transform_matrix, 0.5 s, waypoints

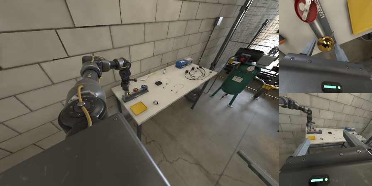R 414 -43 406, 31 95 -7, 88 -26 40, 110. L 393 680 82, 0 0 -100, -64 -77 0, 63. Camera 99 69 661, 44 61 -66, 81 -58 0
right matrix: -0.360 0.879 0.313 0.414 0.187 -0.261 0.947 -0.043 0.914 0.399 -0.070 0.406; gripper: 0.110
left matrix: 0.771 -0.636 -0.001 0.393 -0.636 -0.771 0.000 0.680 0.000 0.000 -1.000 0.082; gripper: 0.063

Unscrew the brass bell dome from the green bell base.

right matrix: -0.360 0.879 0.313 0.414 0.186 -0.261 0.947 -0.043 0.914 0.399 -0.070 0.406
left matrix: 0.816 -0.578 -0.001 0.393 -0.578 -0.816 0.000 0.680 -0.001 0.001 -1.000 0.083; gripper: 0.050
